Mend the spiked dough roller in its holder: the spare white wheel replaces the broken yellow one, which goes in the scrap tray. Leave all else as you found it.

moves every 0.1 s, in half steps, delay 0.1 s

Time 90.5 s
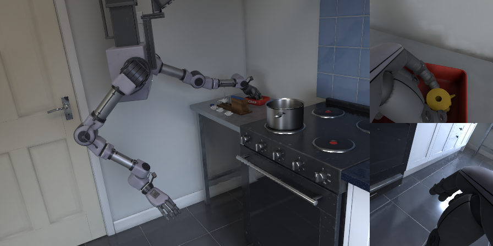C519 R456722564531595510567485427096t515488623i526605624m505606625r484606622l460602603e374615570 L613652758548581466455490411017t515476624i522433626m505455562r488457555l472460551e506596716

hold
hold
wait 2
Lt501493499i499507498
Lt499500500i500501500
Lt500501500i500499500
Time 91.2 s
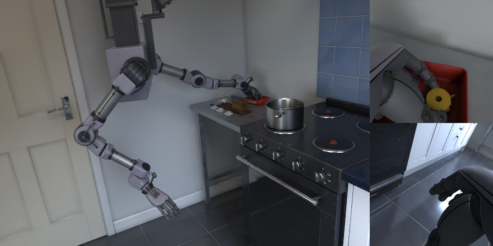C519 R456722564531595510567485427096t515488623i526605624m505606625r484606622l460602603e374615570 L613652758548581466455490411019t515477625i522433626m505455562r488457555l472460551e507596716

hold
Lt501500500i500499500
L500496500t500501500i500499500
L500478502t500505500i500495500m500500501r500500501
L500458502t500508500i501491500m500501505r500502505l500501504
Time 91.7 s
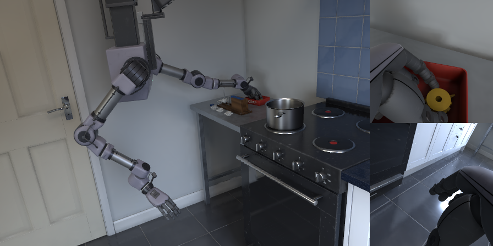C519 R456722564531595510567485427096t515488623i526605624m505606625r484606622l460602603e374615570 L613651758548581466455490411023t515480625i523430626m505455563r488457556l472460551e506597716

L496446498t500506500m500502507r500501505l501503505
L487448495t500502500m500502508r500501505l501502506
L465454487500498498500m500500506r500501505l500501504
L440462479m500499504r500501504l500500503
L415466470498498496500r500501503
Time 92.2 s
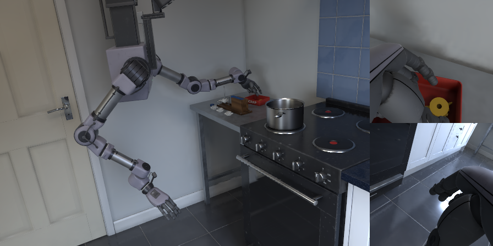C519 R456722564531595510567485427096t515488623i526605624m505606625r484606622l460602603e374615570 L606638756550580467456491411031t515485625i523422626m505457573r489459564l473462558e496610719

L404464465m500500501r500501502
L398462461496498496500m500500501
L400462461496498496500
L398462461496498496500
L398462463
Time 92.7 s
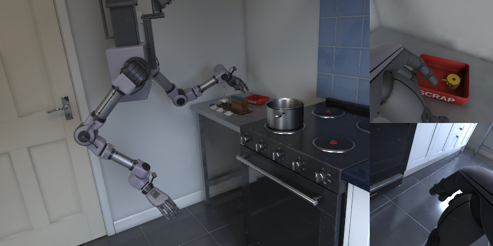C519 R456722564531595510567485427096t515488623i526605624m505606625r484606622l460602603e374615570 L581628746553578467458490410031t515485625i523422626m505456574r489460566l473462559e472626724

L400466461496500496500
L404472461496498496500
L414490460496498496500
L426510457498498496500
L435538450498498496500
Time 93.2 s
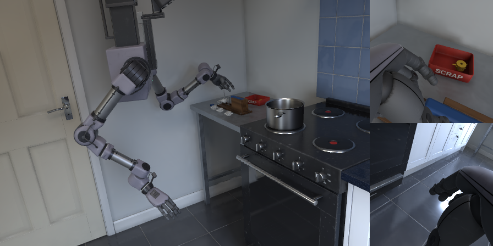C519 R456722565531595510567485427096t515488623i526605624m505606625r484606622l460602603e374615570 L557624736557575467460490409031t515485625i523422626m505456574r489460566l473462559e451632728

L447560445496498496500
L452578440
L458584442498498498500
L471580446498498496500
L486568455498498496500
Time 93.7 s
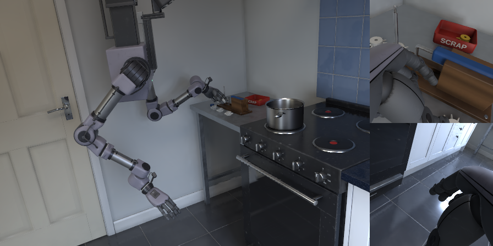C519 R456722564531595509567485427096t515488623i526605624m505606625r484606622l460602603e374615570 L545642721560573466461489408031t515485625i523422626m505456574r489460566l473462559e433641705

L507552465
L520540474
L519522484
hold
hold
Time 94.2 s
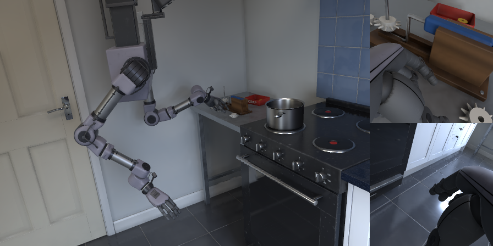C519 R456722564531595509567485427096t515488623i526605624m505606625r484606622l460602603e374615570 L547651715561572466462489408031t515485625i523422626m505456574r489460566l473462559e433642693

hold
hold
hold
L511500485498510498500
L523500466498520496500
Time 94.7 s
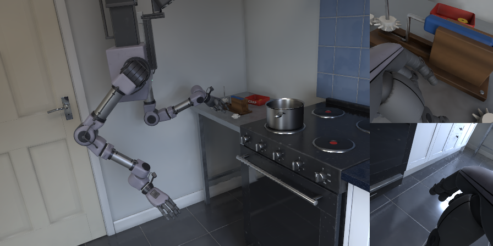C519 R456722564531595510567485427096t515488623i526605624m505606625r484606622l460602603e374615570 L548651714560571464459488409031t515485625i523422626m505456574r489460566l473462559e433642694

L534500453498526496500
L536502450498528496500
L530500457496526496500
L521500468496520496500
L512498481
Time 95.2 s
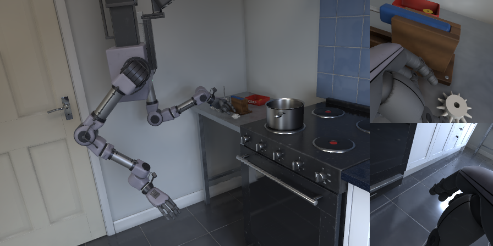C519 R456722564531595510567485427096t515488623i526605624m505606625r484606622l460602603e374615570 L556651703553568450440488421031t515485625i523422626m505456574r489460566l473462559e439642691

L505500493500504498500
hold
hold
L498500500
hold
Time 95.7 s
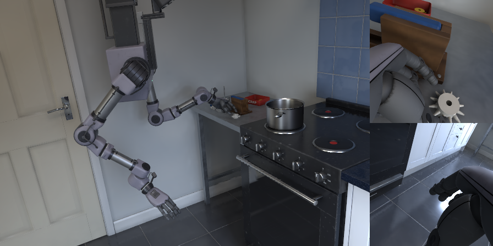C519 R456722564531595510567485427096t515488623i526605624m505606625r484606622l460602603e374615570 L556651702552568449439488422031t515485625i523422626m505456574r489460566l473462559e439642691

L504500496500504500500
L509500491500514500500
L511498491500516500500
L506498495500510500500
L502500498
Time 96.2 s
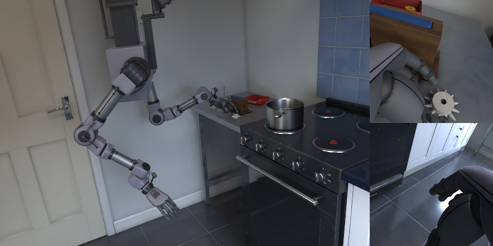C519 R456722565531595510567485427096t515488623i526605624m505606625r484606622l460602603e374615570 L558650700548568444432488427031t515485625i523422626m505456574r489460566l473462559e441642693

hold
hold
L506506497500512500500t500496500i500504500
L510512495500522500500t500495500i500506500
L512514495500528500500t500495500i500506500
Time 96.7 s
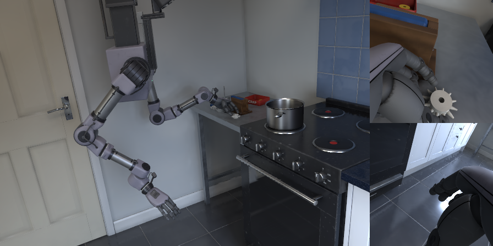C519 R456722564531595510567485427096t515488623i526605624m505606625r484606622l460602603e374615570 L558652699543568441427488433026t515482625i523426626m505456574r489460566l473462559e442642697

L510512495500526500500t500495500i500506500
L506508495500518500500t500495500i500506500
Lt500495500i500507500
Lt500495500i500504500
Lt500496499i500505499
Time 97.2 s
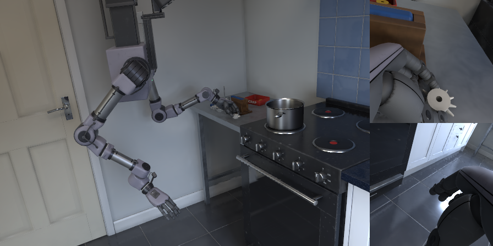C519 R456722564531595510567485427096t515488623i526605624m505606625r484606622l460602603e374615570 L559653698535568436419488443018t515477625i522432627m505456574r489460566l473462559e444641702

Lt500492498i499509497m500500497r500499498l500500498
Lt501490498i499511497r500500497
Lt501494498i500506498m500500497r500500497l500500497
L500498500t501494499m500500497r500500497
L500488500m500500497r500500497l500500498
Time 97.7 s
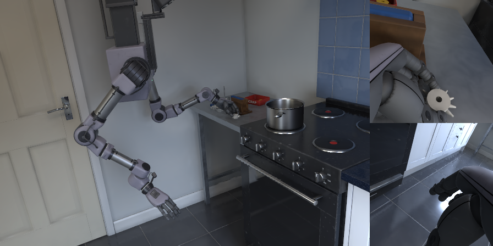C519 R456722564531595510567485427096t515488623i526605624m505606625r484606622l460602603e374615570 L559654698535568436419488443018t515477624i522433626m505456570r489460562l473462556e444641702

L500472500m500500497l500499498
L499456506m500500497r500499498
L496446516500496500500
L487448533500484502500
L481454550500470500500
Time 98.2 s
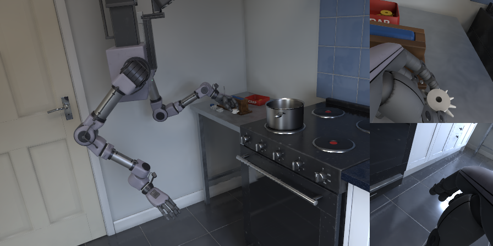C519 R456722564531595510567485427096t515488623i526605624m505606625r484606622l460602603e374615570 L558643702538568438422488439018t515477624i522433626m505456566r488459559l473461554e445640706

L475458561500464500500
L474458565500464500500t501492498i499507498r500499499l500499499
L474452569500462500500t501493499i499506499m500499499
L474454569500462500500t502492498i500507498
L474454569500462500500t502491499i499509498m500499498r500500499l500500499
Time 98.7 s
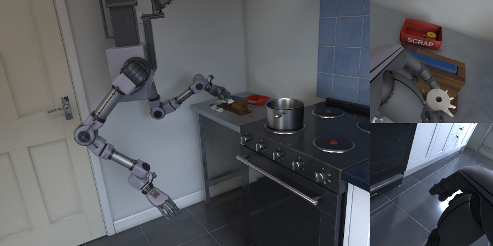C519 R456722564531595510567485427096t515488623i526605624m505606625r484606622l460602603e374615569 L552631719557568453446488417018t515477624i522433626m505455565r488458558l472460553e441638716

L474454569500462500500t502490498i499510497r500500498l500500498
L476456567500462500500t502489498i499511497m500500498r500499498
L478458564500462500500t502487497i499512496l500499499
L481462560500462500500i499513496
L487468555500462502500
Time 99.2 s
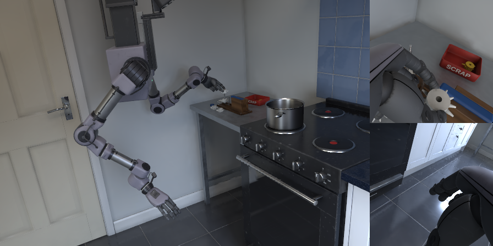C519 R456722564531595510567485427096t515488623i526605624m505606625r484606622l460602603e374615569 L546620737569568475478488403017t515476624i522433625m505455563r488457556l472460551e441633729

L496474561500464502500
L504476570502464500500
L514480581502464500500t502489498i499511498
L524486582500464500500t502490498i499509498
L524494566500470500500t502489498i499511497
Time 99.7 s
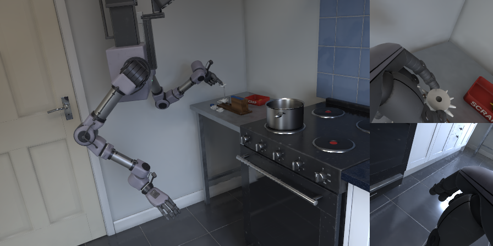C519 R456722565531595510567485427096t515488623i526605624m505606625r484606622l460602603e374615570 L548614757573568499510487401017t515476624i522433626m505455563r488457556l472460551e450628736

L520498546500476502500t502488497i499513496
L510502523t502487497
L505502508500496500500t502491498i499509497l500500499
Lt502495499i499505498l500501500
Lm500500501r500501501l500501501
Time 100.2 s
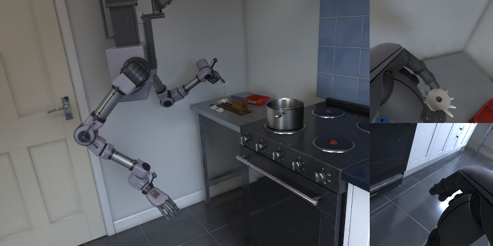C519 R456722564531595510567485427096t515488623i526605624m505606625r484606622l460602603e374615570 L551614764573568506520487403018t515477624i522433625m505455563r488457556l472460551e455627735

Lm500500502
L500510500t501494499r500501502l500500502
L498520500
L498522498
L498520498
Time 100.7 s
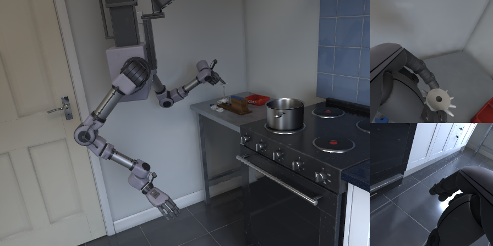C519 R456722564531595510567485427096t515488623i526605624m505606625r484606622l460602603e374615570 L551617763573568506520487403018t515477624i522433625m505455565r488458558l472460553e454628734

L500528500
L500542502
L500556500
L500564498
L500564500
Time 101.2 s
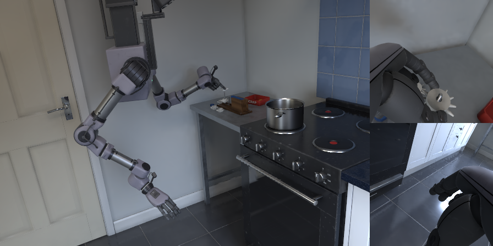C519 R456722564531595510567485427096t515488623i526605624m505606625r484606622l460602603e374615570 L551629763573568506520487403018t515477624i522433625m505455565r488458558l472460553e449631731

L500564500
L500550500
L500538500
L500520500
hold
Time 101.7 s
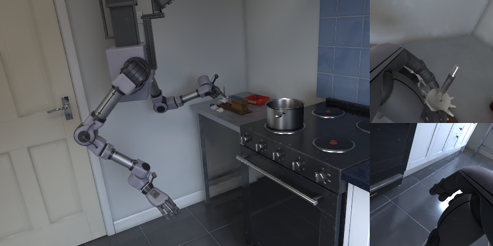C519 R456722564531595510567485427096t515488623i526605624m505606625r484606622l460602603e374615570 L551640763573568506520487403018t515477624i522433625m505455565r488458558l472460553e445634727

hold
hold
L500498500500498500500t501497500i500503500
Lt499500500i500501500
Lt500501500i500499500
L500500500
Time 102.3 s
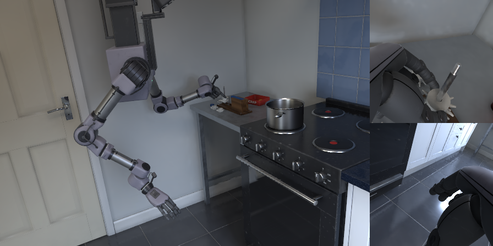C519 R456722564531595510567485427096t515488623i526605624m505606625r484606622l460602603e374615570 L551640763573568507521487403019t515478624i522432626m505455565r488458558l472460553e445634727

Lt500501500i500499500
L498498500t500501500i500499500
L494484499t500505500i500495500
L484472497t500507500i501492500m500501504r500501504l500501503
L467472495t500505500m500501507r500501505l500501504
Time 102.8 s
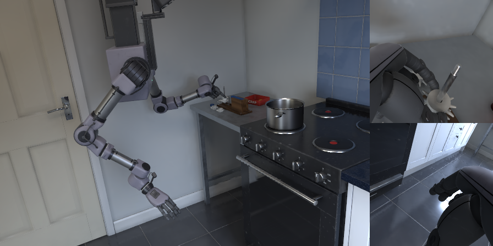C519 R456722564531595510567485427096t515488623i526605624m505606625r484606622l460602603e374615570 L550638763573568507521487403025t515481624i523428626m505455565r488458559l472460553e444633728

L453482492500502500500m500501507r500501505l500501504
L448494481i500498500r500501504l500501503
L457508466500504502500m500500502l500501502
L466522441500506504500m500500501
L473534426500508504500m500500501l500500501
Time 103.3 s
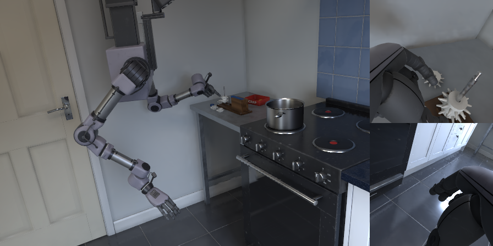C519 R455722565531595510567485427096t515488623i526605624m505606625r484606622l460602603e374615570 L539636758573569506519488403031t515485624i523422626m505457573r489460565l473462559e434635727

L472540418498508504500
L475540422498508504500
L484536435500506504500
L500532454500504504500
L516532472
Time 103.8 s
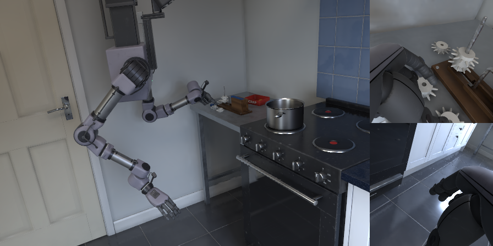C519 R456722564531595509567485427096t515488623i526605624m505606625r484606622l460602603e374615570 L533646739570571501514489402031t515485624i523422626m505457574r489460566l473462560e429642701

L525528486
L520518494
hold
hold
hold
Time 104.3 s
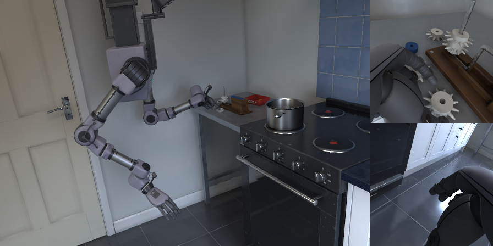C519 R456722564531595510567485427096t515488623i526605624m505606625r484606622l460602603e374615570 L537651736569572501513488402031t515485624i523422626m505457574r489460566l473462560e431642697

hold
L504506502500510500500t500498500i500502500
L509512505500518500500t500495500i499505500
L511514507500522500500
L511512505500520500500t500495500i499505500
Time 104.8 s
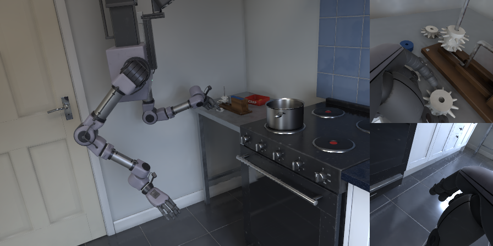C519 R456722564531595510567485427096t515488623i526605624m505606625r484606622l460602603e374615570 L538653736569572494503488401025t515481624i523426626m505457574r489460566l473462560e429641703

L506508501500514500500t500496500i499505500
Lt500496500i499505500
Lt500496500i499505500
Lt500495500i499505500
Lt500500499i499506500
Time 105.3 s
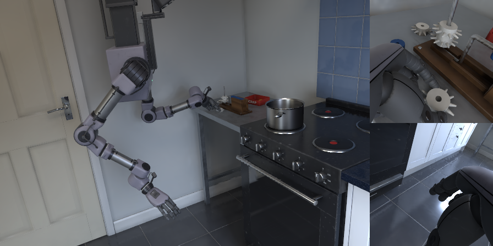C519 R456722564531595510567485427096t515488623i526605624m505606625r484606622l460602603e374615570 L539654736569572489497488401019t515478625i522431626m505457574r489460566l473462560e428641706

Lt501496499i500505499
Lt501491498i499509497m500500498r500500498l500500498
L502498500t501485497i499512496m500500497r500500497
L502488500t501487498i499510497m500500497r500500497l500500497
L502472500t502491499i500506499m500500497r500500497
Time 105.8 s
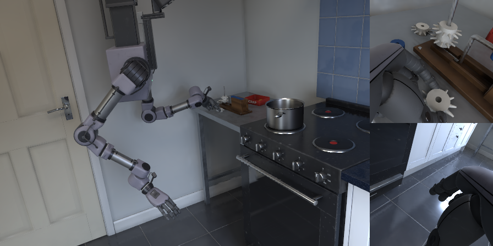C519 R456722564531595510567485427096t515488623i526605624m505606625r484606622l460602603e374615570 L539653736569572489497488401017t514477624i522434626m505457571r489460563l473462557e428641706

L500456502t503494499i500505499m500500497r500500497l500500498
L503442508500498500500t502494499m500500497r500500497l500500498
L508430519500494500500m500500497r500499498l500500498
L515418529500488500500m500499498l500499498
L517410537500486500500
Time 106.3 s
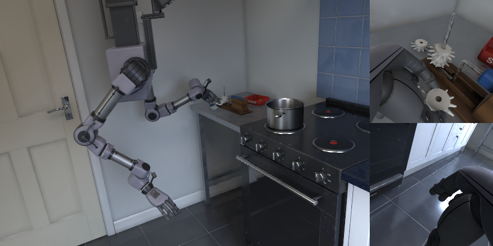C519 R456722564531595510567485427096t515488623i526605624m505606625r484606622l460602603e374615570 L541637740569572492501488401018t515477624i522433626m505456566r488459559l473462554e436640711

L520406540500484500500t501493499i500507498r500499500l500499499
L522410546500482500500t501494499m500500499r500499499
L525426552500482500500i500506498
L528444562500484500500
L529460570500486500500
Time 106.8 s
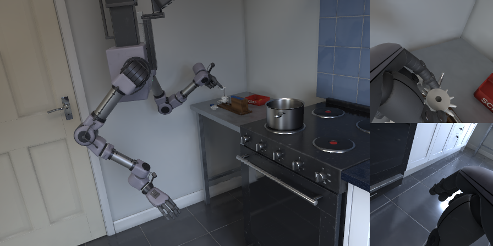C519 R456722564531595510567485427096t515488623i526605624m505606625r484606622l460602603e374615570 L547616753570572502516488402018t515477624i522433626m505456565r488458558l473461553e455632726

L526480562500490502500
L521492548500494500500
L512500525500496500500
hold
L500500500
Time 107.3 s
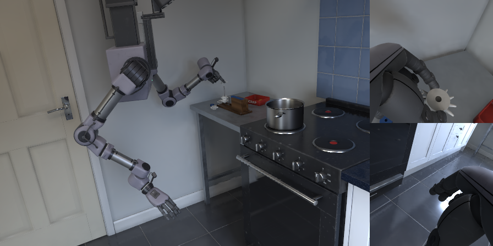C519 R456722564531595510567485427096t515488623i526605624m505606625r484606622l460602603e374615570 L551614764569572506521488403018t515477624i522433625m505456565r488458558l473461553e459627734

hold
L500502500
L500510500
L500518500
L500520500
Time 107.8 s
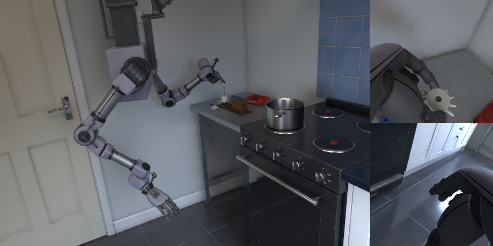C519 R456722564531595510567485427096t515488623i526605624m505606625r484606622l460602603e374615570 L551616764569572506521488403018t515477624i522433625m505456565r488458558l473461553e458627734

L498520500
L500522500
L500526500
L500538500
L500552500
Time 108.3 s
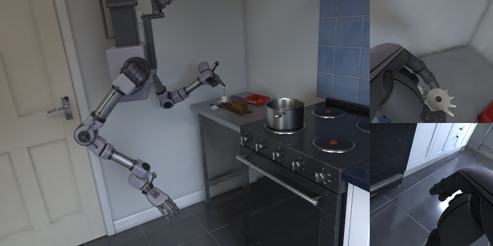C519 R456722564531595510567485427096t515488623i526605624m505606625r484606622l460602603e374615570 L551622764569572506521488403018t515477624i522433625m505456565r488458558l473461553e454629732

L500558500
L498552500
L500542500
L500530500
L500514500
